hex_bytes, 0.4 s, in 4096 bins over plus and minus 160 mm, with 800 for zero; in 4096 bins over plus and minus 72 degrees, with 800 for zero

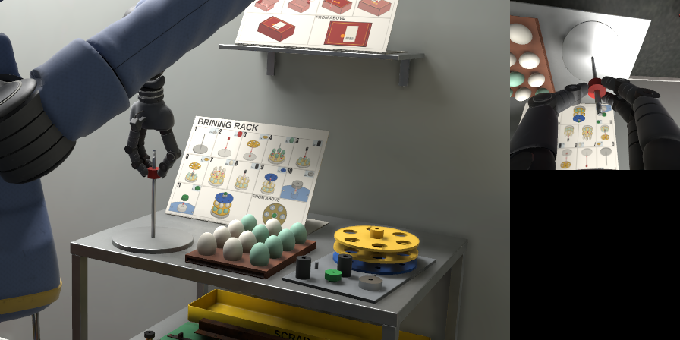R -228 369 1823, 3 97 25, -90 -8 43, 20, tips 0 -21 176, 15 20 177, -15 22 179. Base. Camera 1358, 1 20 98, 100 -4 0

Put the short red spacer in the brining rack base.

8DC7B9ACB7B6729805F7B800800800800800800800800800800800800
